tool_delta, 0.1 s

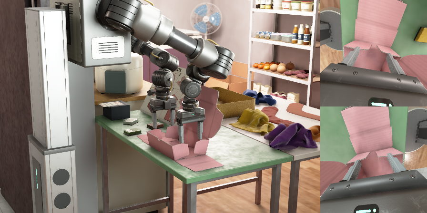R 124 618 1920, 2 100 1, -88 2 -48, 77. L 15 618 2124, 2 100 1, 88 -2 47, 78. Base. Camera 707, 0 24 97, 100 0 0

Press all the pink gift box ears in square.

R500501507500500500481 L500500507500500500481 B500500500
